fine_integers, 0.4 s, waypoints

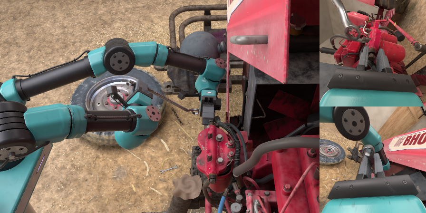R 549 256 1094, -8 100 -2, 64 7 76, 12. L 764 307 899, 9 -100 0, -8 -1 -100, 23. Camera 836 -598 1972, -18 65 -74, 98 17 -9
54877,25576,109417,-5855,-18306,-17486,1195,76379,30670,89853,-1887,22069,-22202,2277

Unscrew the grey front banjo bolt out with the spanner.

54869,25588,109444,-5824,-18316,-17515,18,76402,30598,90019,-2942,22429,-22627,0
